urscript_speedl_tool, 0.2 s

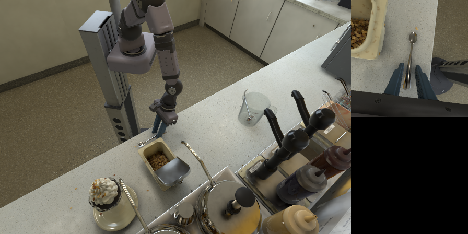R -69 787 500, -28 94 -20, -57 1 82, 29. Camera 806, 2 79 61, 100 -3 0

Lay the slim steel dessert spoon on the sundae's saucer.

speedl(in_tool([-0.006, 0.001, 0.017, 0.00, 0.00, 0.00]), a=5)
rq_move(197)
